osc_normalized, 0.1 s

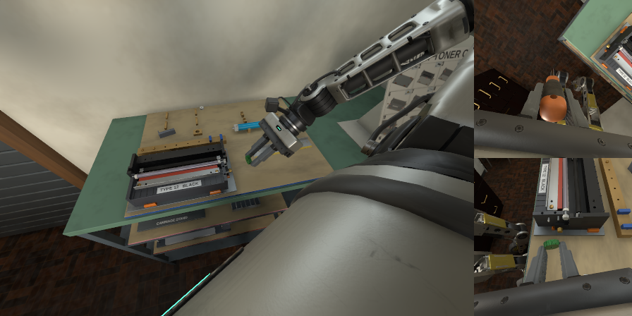R 290 -247 78, 21 68 -70, 97 -23 6, 21. L 336 249 288, 0 0 -100, 0 -100 0, 33. Base. Head -38 51. Camera 100 -46 419, 50 -38 -78, -61 -79 0

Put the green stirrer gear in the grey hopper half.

[0.009, 0.073, -0.031, 0.036, 0.105, -0.087, 0.99, 0.000, 0.000, 0.000, 0.000, 0.000, 0.000, 0.99, 0.000, 0.000, 0.000, 0.000, 0.000]
